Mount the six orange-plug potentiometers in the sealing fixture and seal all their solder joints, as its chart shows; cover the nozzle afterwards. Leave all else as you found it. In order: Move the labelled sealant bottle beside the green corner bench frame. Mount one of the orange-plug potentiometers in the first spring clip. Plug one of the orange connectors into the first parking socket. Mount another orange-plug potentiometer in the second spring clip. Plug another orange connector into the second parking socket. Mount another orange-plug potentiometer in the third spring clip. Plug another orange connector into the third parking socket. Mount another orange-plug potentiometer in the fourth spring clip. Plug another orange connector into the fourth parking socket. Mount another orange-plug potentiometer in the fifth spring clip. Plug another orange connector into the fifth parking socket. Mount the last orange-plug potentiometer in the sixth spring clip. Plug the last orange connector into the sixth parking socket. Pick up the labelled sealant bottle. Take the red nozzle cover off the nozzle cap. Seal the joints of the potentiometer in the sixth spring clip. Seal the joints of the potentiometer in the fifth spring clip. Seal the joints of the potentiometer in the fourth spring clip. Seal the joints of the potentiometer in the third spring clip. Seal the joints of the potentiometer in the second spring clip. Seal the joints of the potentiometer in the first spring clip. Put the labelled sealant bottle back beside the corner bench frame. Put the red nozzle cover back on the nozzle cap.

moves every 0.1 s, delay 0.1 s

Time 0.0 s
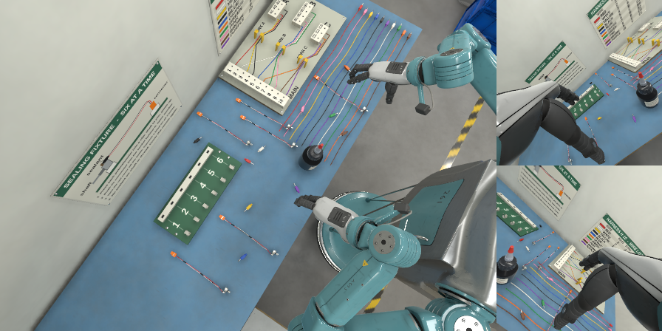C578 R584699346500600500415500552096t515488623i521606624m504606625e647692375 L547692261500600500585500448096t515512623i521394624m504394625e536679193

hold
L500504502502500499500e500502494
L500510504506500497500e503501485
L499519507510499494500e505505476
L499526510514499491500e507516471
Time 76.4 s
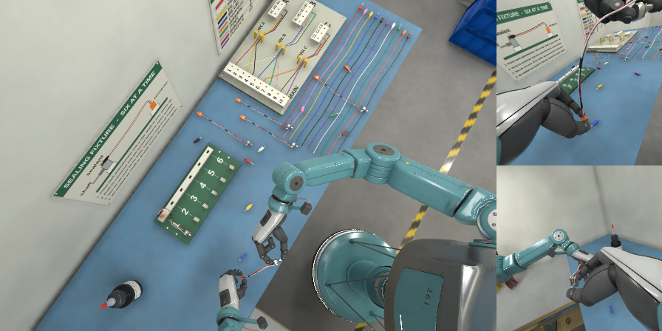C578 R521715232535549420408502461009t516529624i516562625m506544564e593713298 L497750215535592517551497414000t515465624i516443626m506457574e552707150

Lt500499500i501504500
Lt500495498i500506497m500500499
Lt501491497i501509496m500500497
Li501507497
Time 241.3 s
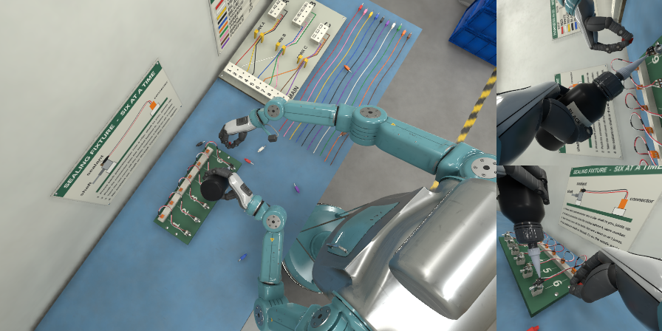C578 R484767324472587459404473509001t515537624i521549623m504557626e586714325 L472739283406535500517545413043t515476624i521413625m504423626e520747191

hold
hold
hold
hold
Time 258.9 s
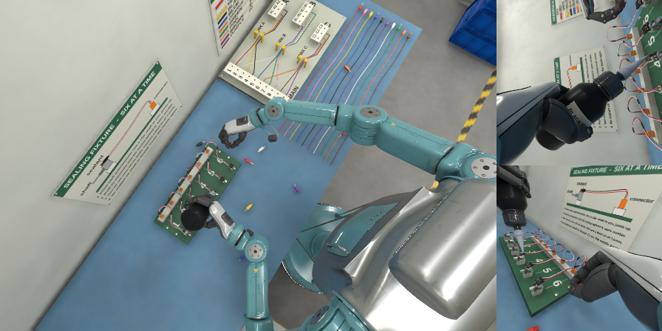C578 R484767324472587459404473509001t515536624i521549624m504557626e587714326 L459738262406535499518545413043t516475624i522414625m505422625e514737168

L499499498
L499499497
hold
hold
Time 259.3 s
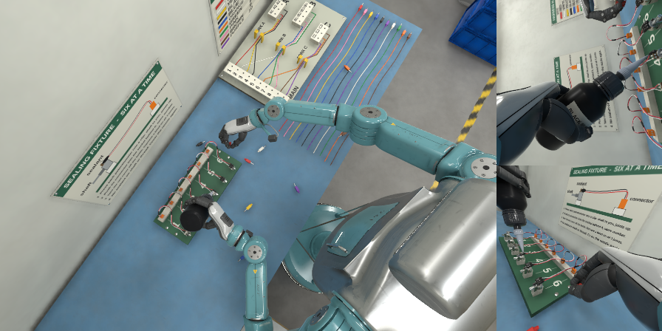C578 R484767324472587459404473509001t515536624i521549624m504557626e587714326 L458738261406535499518545413043t516475624i522414625m505422625e513737167

hold
hold
hold
L500500500
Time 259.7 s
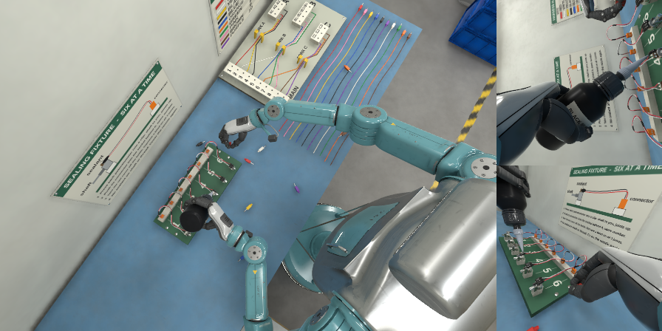C578 R484767324472587459404473509001t515536624i521549624m504557626e587714326 L458738261406535499518545413043t516475624i522414625m505422625e513737167

hold
hold
hold
hold
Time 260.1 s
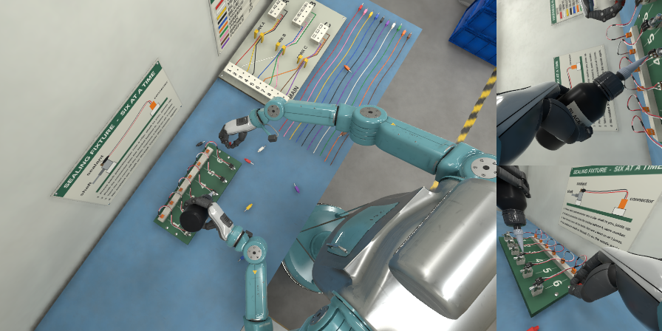C578 R484767324472587459404473509001t515536624i521549624m504557626e587714326 L458738261406535499518545413043t516475624i522414625m505422625e513737167

hold
hold
hold
hold
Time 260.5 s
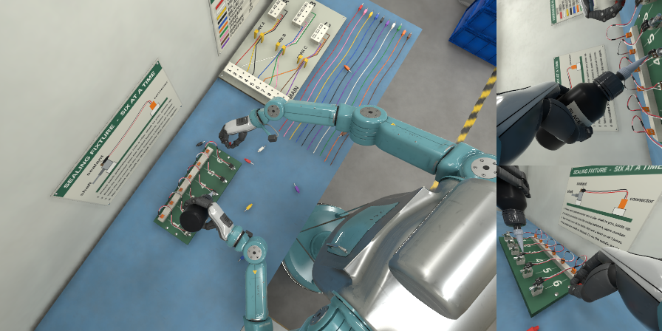C578 R484767324472587459404473509001t515536624i521549624m504557626e587714326 L458738261406535499518545413043t516475624i522414625m505422625e513737167

Rt498505498
hold
hold
hold
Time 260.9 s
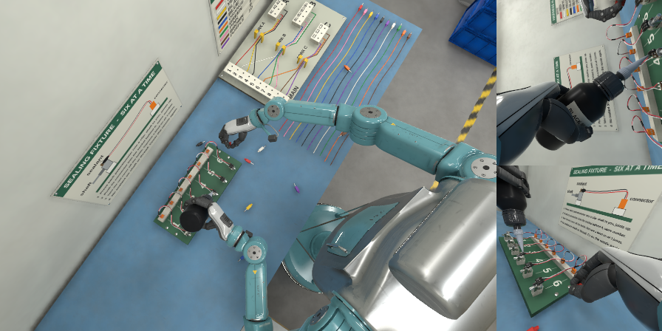C578 R484767324472587459404473509001t515536624i521549624m504557626e587714326 L458738261406535499518545413043t516475624i522414625m505422625e513737167

hold
hold
hold
hold
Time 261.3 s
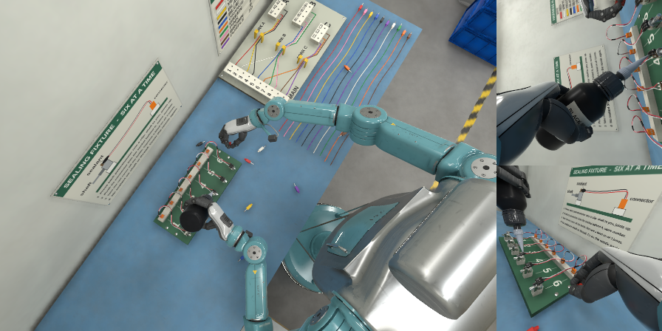C578 R484767324472587459404473509002t515536624i521549624m504557626e587714326 L458738261406535499518545413043t516475624i522414625m505422625e513737167

hold
hold
L500499498
L499499497e496495496
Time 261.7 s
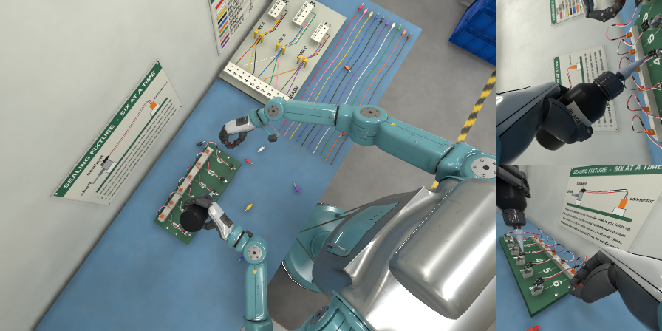C578 R484767324472587459404473509002t515536624i521549624m504557626e587714326 L458738261406535499518545413043t516475624i522414625m505422625e513737167

L499500497
L499500498
hold
L500499499
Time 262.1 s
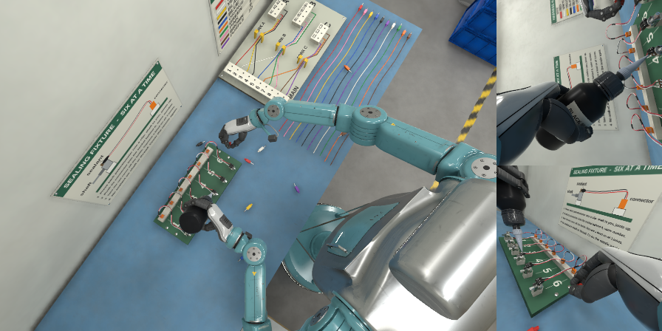C578 R484767324472587458404473509002t515536624i521549624m504557626e586714325 L457739260406535499518545413043t516475624i522414625m505423625e512735166

hold
hold
hold
L500498500
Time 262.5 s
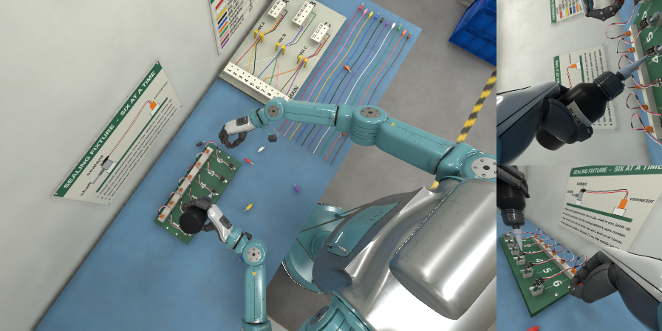C578 R484767324472587459404473509002t515536624i521549624m504557626e586714325 L457739259406535499518545413043t516475624i522414625m505423625e512735166

hold
L500498501
hold
L501499500
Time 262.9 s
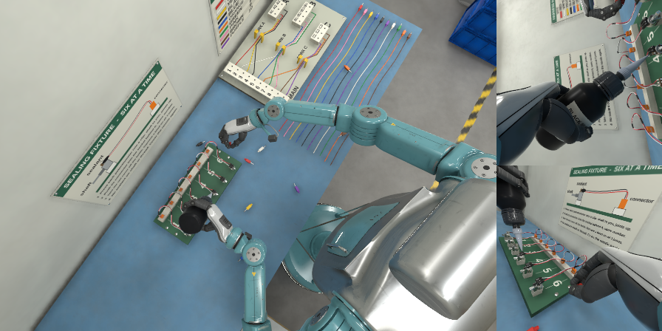C578 R484767324472587459404473509002t515536624i521549624m504557626e586714325 L457738260406535499518545413043t516475624i522414625m505423625e512735166

hold
Rt500505499
hold
hold
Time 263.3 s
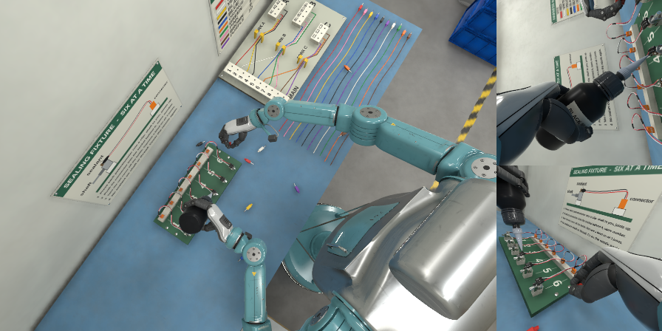C578 R484767324472587459404473509002t515536624i521549624m504557626e586714325 L457738260406535499518545413043t516475624i522414625m505423625e512735166

hold
hold
hold
hold
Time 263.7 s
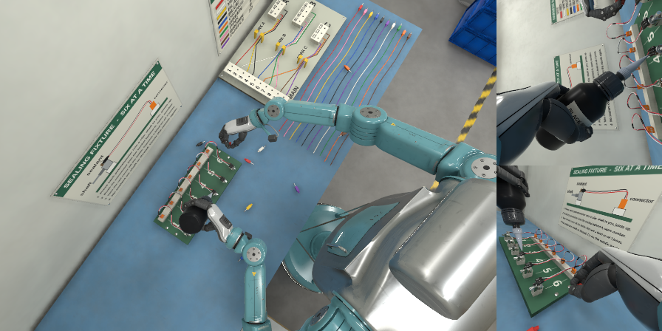C578 R484767324472587459404473509001t515536624i521549624m504557626e586714325 L457738260406535499518545413043t516475624i522414625m505423625e512735166

hold
hold
hold
hold
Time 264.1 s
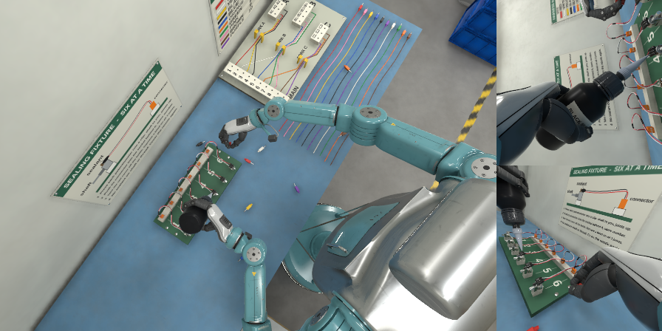C578 R484767324472587459404473509001t515536624i521549624m504557626e586714325 L457738260406535499518545413043t516475624i522414625m505423625e512735166

L500500500
hold
hold
hold
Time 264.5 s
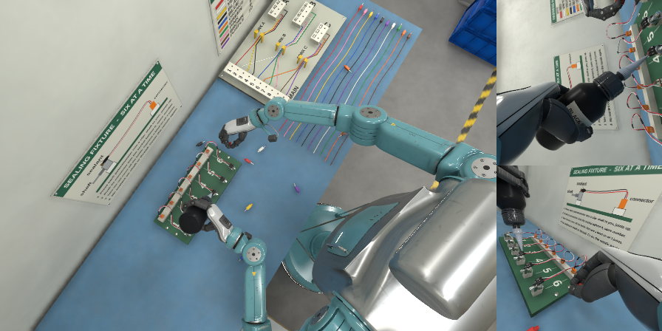C578 R484767324472587459404473509001t515536624i521549624m504557626e586714325 L457738260406535499518545413043t516475624i522414625m505423625e512735166

L500497499
L499495497
L496493494
L494494491
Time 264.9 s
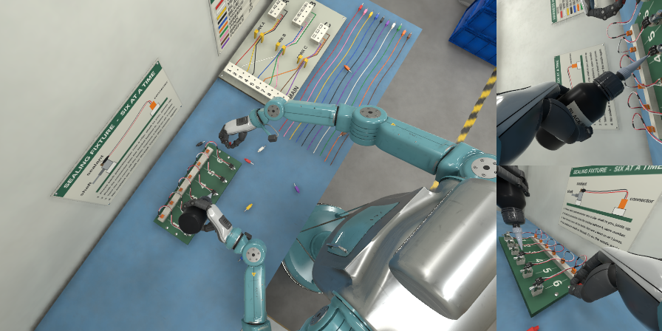C578 R484767324472587459404473509001t515536624i521549624m504557626e586714325 L457737259406535499518545413043t516475624i522414625m505423625e512734165

L492496488
L491498485
L491501485
L492503487
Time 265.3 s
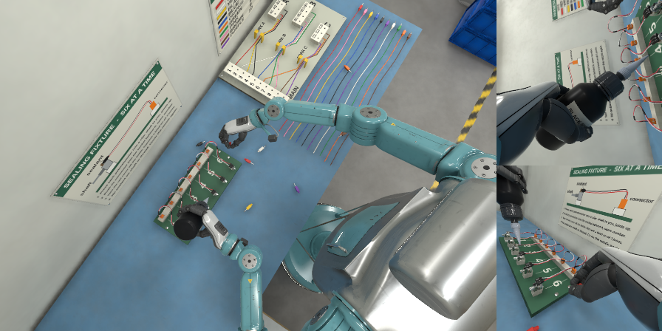C578 R484767324472587458404473509001t515536624i521549624m504557626e586714325 L453736253406535499518545413043t516475624i522414625m505423625e510730159

L494504491
L497504495
L499502498
L500501500
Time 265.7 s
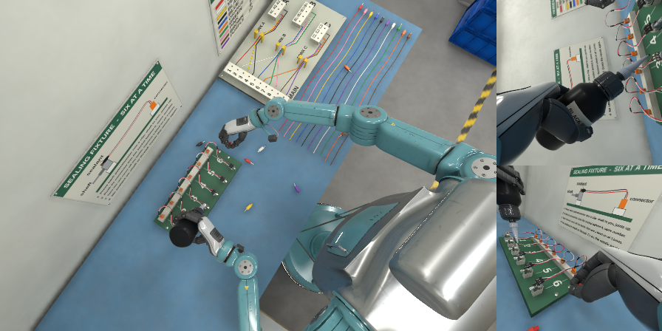C578 R484767324472587458404473509001t515536624i521549624m504557626e586714325 L451738250406535499518545413043t516475624i522414625m505423625e511728157

hold
L501500500
hold
hold
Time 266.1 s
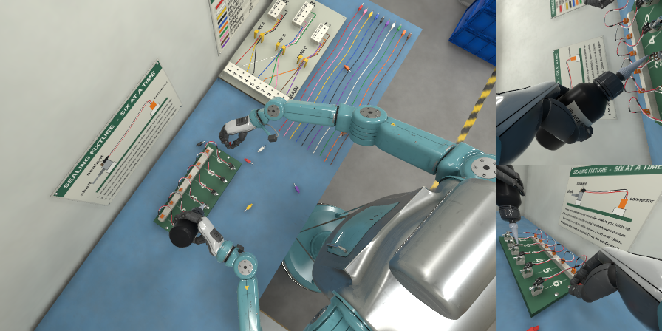C578 R484767324472587459404473509001t515536624i521549624m504557626e586714325 L451738250406535499518545413043t516475624i522414625m505423625e511728157

L500499500
hold
hold
hold
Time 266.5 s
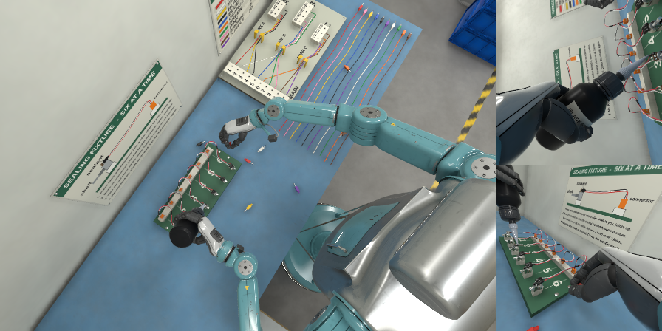C578 R484767324472587459404473509001t515536624i521549624m504557626e586714325 L451738250406535499518545413043t516475624i522414625m505423625e511728157

hold
hold
hold
hold
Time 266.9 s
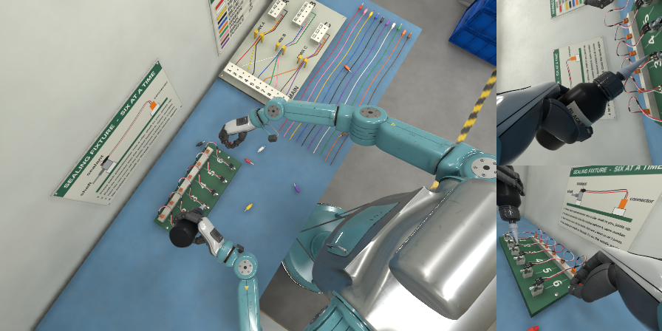C578 R484767324472587459404473509001t515536624i521549624m504557626e586714325 L451738250406535499518545413043t516475624i522414625m505423625e511728157

hold
hold
L500499499
L500499498
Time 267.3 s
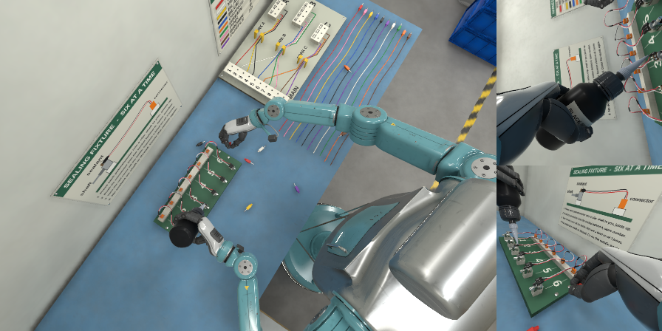C578 R484767324472587459404473509001t515536624i521549624m504557626e586714325 L451738250406535499518545413043t516475624i522414625m505423625e511728157

L499499497
L499499497
hold
hold
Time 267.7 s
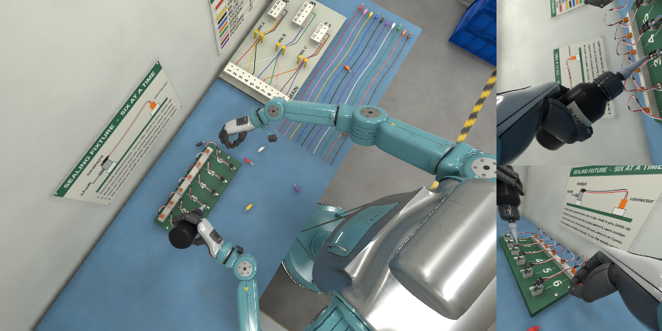C578 R484767324472587459404473509001t515536624i521549624m504557626e586714325 L451738249406535499518545413043t516475624i522414625m505423625e511727156

hold
hold
hold
hold
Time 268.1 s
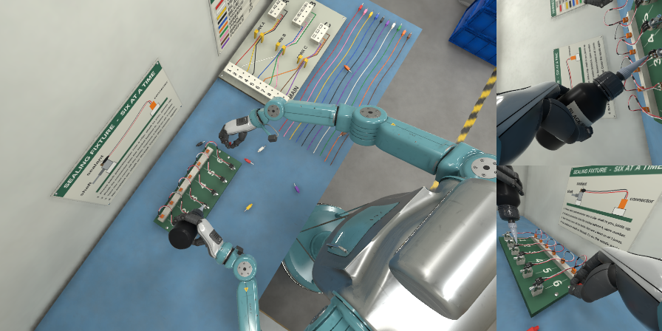C578 R484767324472587459404473509001t515536624i521549624m504557626e586714325 L451738249406535499518545413043t516475624i522414625m505423625e511727156

hold
hold
hold
hold
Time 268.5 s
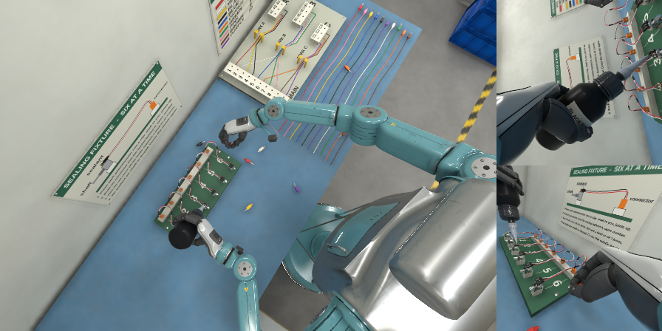C578 R484767324472587459404473509001t515536624i521549624m504557626e586714325 L451738249406535499518545413043t516475624i522414625m505423625e511727156

hold
hold
hold
hold
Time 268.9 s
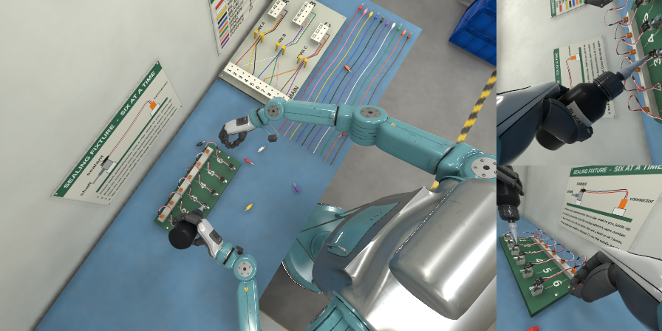C578 R484767324472587459404473509001t515536624i521549624m504557626e586714325 L451738249406535499518545413043t516475624i522414625m505423625e511727156

hold
hold
hold
hold
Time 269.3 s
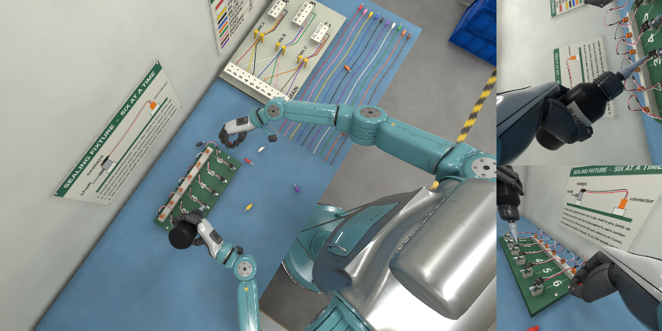C578 R484767324472587459404473509001t515536624i521549624m504557626e586714325 L451738249406535499518545413043t516475624i522414625m505423625e511727156

hold
hold
hold
hold
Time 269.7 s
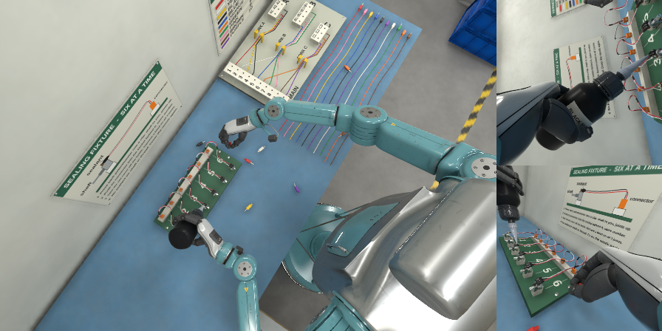C578 R484767324472587459404473509001t515536624i521549624m504557626e586714325 L451738249406535499518545413043t516475624i522414625m505423625e511727156

hold
hold
L500499499
L499499498
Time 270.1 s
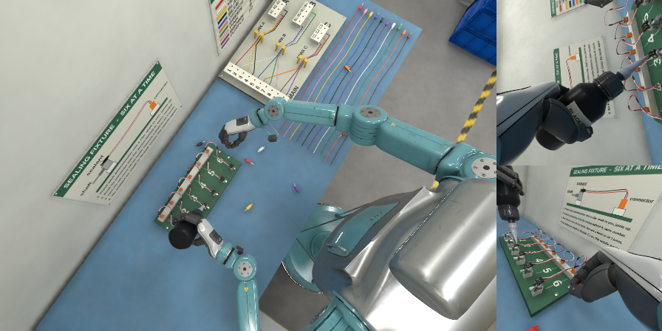C578 R484767324472587459404473509001t515536624i521549624m504557626e586714325 L451738249406535499518545413043t516475624i522414625m505423625e511727156

Rt498505499m500496499 L498500498
L498500498
hold
L500499499
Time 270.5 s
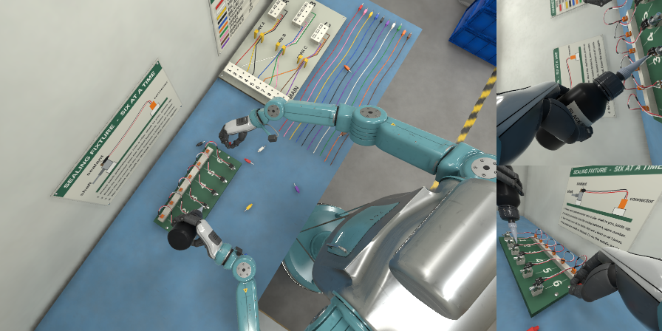C578 R484767324472587459404473509001t514536625i521549624m504557627e586714325 L450738248406535499518545413043t516475624i522414625m505423625e511727155

hold
hold
hold
hold
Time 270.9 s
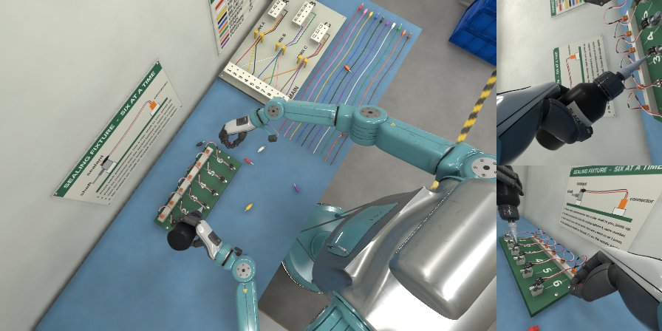C578 R484767324472587459404473509001t514537625i521549624m504557627e586714325 L450738248406535499518545413043t516475624i522414625m505423625e511727155

L501499500
hold
hold
hold
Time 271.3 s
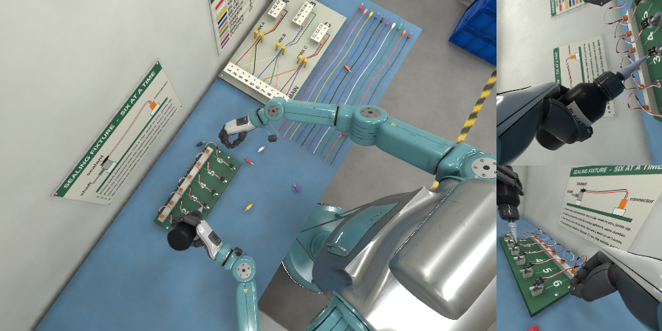C578 R484767324472587459404473509001t514537625i521549624m504557627e586714325 L450738248406535499518545413043t516475624i522414625m505423625e511727155

hold
hold
hold
hold
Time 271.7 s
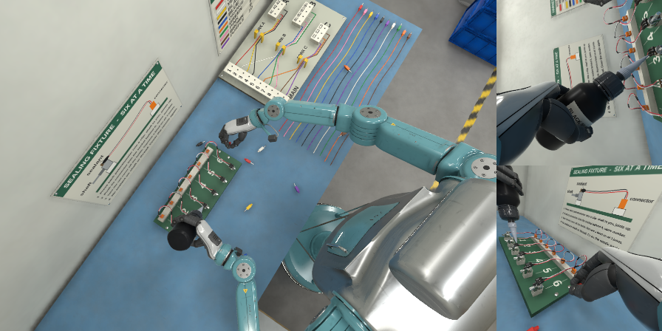C578 R484767324472587459404473509001t514537625i521549624m504557627e586714325 L450738248406535499518545413043t516475624i522414625m505423625e511727155

hold
hold
hold
hold
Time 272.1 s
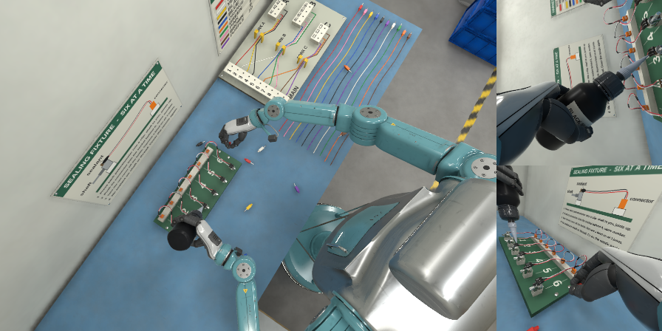C578 R484767324472587459404473509001t514537625i521549624m504557627e586714325 L450738248406535499518545413043t516475624i522414625m505423625e511727155

hold
hold
hold
hold
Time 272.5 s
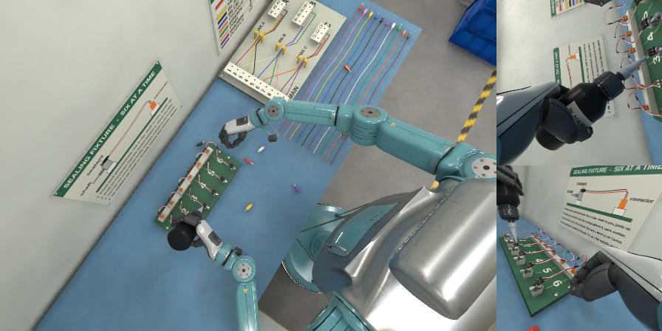C578 R484767324472587459404473509001t514537625i521549624m504557627e586714325 L450738248406535499518545413043t516475624i522414625m505423625e511727155

hold
hold
L500497499
Rt499504498m501495497 L499495497
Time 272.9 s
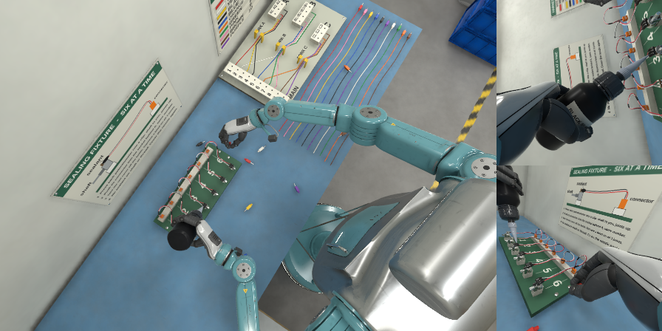C578 R484767324472587459404473509001t514537625i521549624m504557627e586714325 L450738248406535499518545413042t516475624i522414625m505423625e511726155

L496494494
L494495490e494486491
L492496487
L491498485
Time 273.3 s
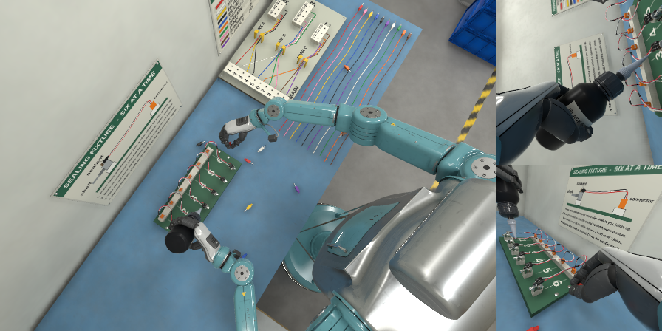C578 R484767324472587459404473509002t514536624i521549624m504557626e586713325 L448736245406535499518545413042t516475624i522414625m505423625e509721151

L491501486
L492503488
L494504491
L497503494
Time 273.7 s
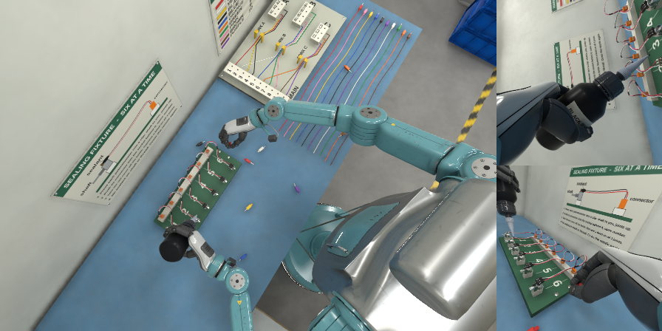C578 R484767324472587458404473509002t514536624i521549624m504557626e586713325 L445737240406535499518545413042t516475624i522414625m505423625e509718148

L499502497
L500501499
L500501500
hold
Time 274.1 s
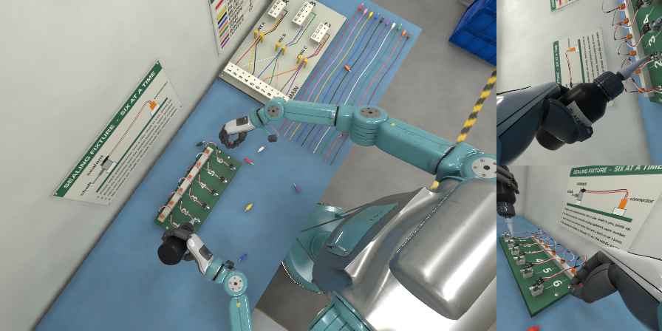C578 R484767324472587459404473509002t514536624i521549624m504557626e586713325 L444738238406535499518545413042t516475624i522414625m505423625e510718147

hold
hold
Rt500505499
hold
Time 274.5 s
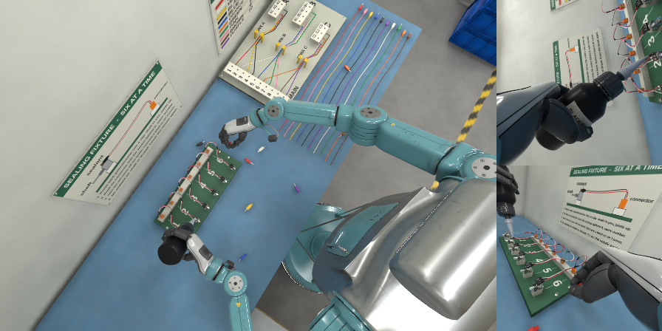C578 R484767324472587459404473509002t514536624i521549624m504557626e586713325 L444738238406535499518545413042t516475624i522414625m505423625e510718147

hold
hold
hold
hold
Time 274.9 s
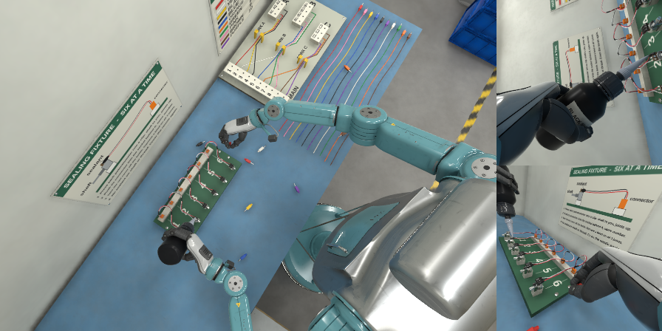C578 R484767324472587459404473509002t515536624i521549624m504557626e586713325 L444738238406535499518545413042t516475624i522414625m505423625e510718147

hold
hold
hold
hold
